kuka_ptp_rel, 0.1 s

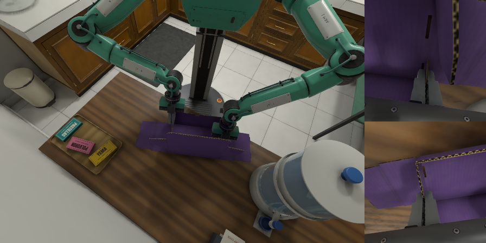R joints 70 39 -102 115 39 -72 87, 543 -139 82, 42 1 -91, -2 100 0, 2. L joints 82 26 -119 96 51 -55 89, 614 105 38, 39 -2 -92, 3 100 -1, 2. Torso joints 767. Base. Camera 910 -56 806, -46 -4 -89, -14 99 3

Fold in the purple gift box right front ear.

R: PTP_REL {A1 0.56, A2 -0.75, A3 0.54, A4 -2.39, A5 4.88, A6 0.02, A7 -2.94}
R: GRIP(0.0)
L: GRIP(1.1)
